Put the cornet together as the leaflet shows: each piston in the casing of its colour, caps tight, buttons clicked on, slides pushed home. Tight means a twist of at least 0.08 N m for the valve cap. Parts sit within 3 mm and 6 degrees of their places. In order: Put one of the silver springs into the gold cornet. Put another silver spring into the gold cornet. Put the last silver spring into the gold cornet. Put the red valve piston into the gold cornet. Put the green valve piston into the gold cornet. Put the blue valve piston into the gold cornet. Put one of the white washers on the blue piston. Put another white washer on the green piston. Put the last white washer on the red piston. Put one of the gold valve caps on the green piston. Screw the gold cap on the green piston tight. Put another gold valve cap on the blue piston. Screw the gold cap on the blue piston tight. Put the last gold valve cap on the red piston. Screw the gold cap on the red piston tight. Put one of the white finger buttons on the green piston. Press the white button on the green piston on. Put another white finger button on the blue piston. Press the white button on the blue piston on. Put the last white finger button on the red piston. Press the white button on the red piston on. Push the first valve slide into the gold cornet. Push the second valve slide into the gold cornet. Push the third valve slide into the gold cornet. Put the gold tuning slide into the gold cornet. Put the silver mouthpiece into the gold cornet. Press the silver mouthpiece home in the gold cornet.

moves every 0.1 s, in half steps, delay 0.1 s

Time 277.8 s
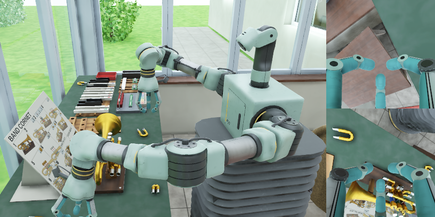C524 R484625526500600500502500400031t500476647i521512647m480512647e502584592 L432656403477596486494513599024t500520633i517490632m483490633e511591383

B519532446
B516528453
B513524460
B510519468
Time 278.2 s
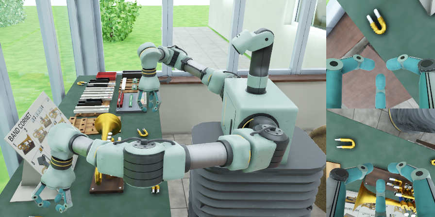C524 R485625529500600500488500401031t500476647i521512647m480512647e513584591 L416656414475596489508513599024t500520633i517490632m483490633e489591383

B508515476
B505510484
B502505492
hold
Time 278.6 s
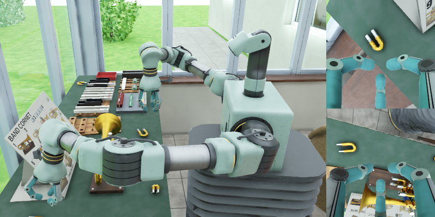C524 R486625530500600500479500402031t500476647i521512647m480512647e519584589 L407655422474596491517513598024t500520633i517490632m483490633e478591383

hold
L497508500499500502500
L487524497
L475544492498502506500
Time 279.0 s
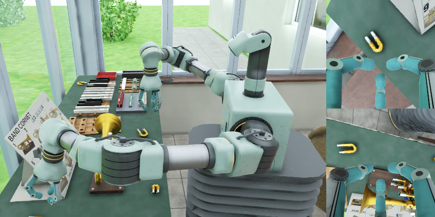C524 R486625530500600500478500402031t500476647i521512647m480512647e519584589 L407655422473596491517514598024t500520633i517490632m483490633e478591384

L468554491498502506500
L470554492498502509500
L476542494498502506500
L486526495
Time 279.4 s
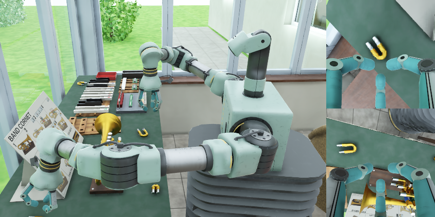C524 R486625530500600500478500402031t500476647i521512647m480512647e519584589 L402664421471595490518515597024t500520633i517490632m483490633e477597386

hold
hold
hold
hold
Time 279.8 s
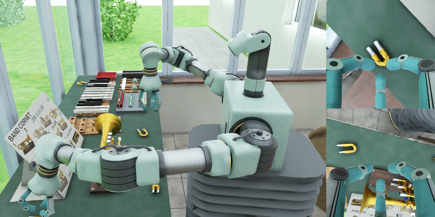C524 R486625530500600500478500402031t500476647i521512647m480512647e519584589 L400667421469595490518516597024t500520633i517490632m483490633e476600388

L507512498
L508526497502502501500
L510538495502504501500
L510540495
L508534497
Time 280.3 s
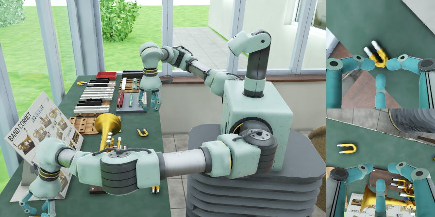C524 R486625530500600500478500402031t500476647i521512647m480512647e519584589 L400671420469595490519516597024t500520633i517490632m483490633e476602387

L505528497
L504522498
L503520500t500495500i497502500m504502500
L503512500t500494500i496502500m504503500
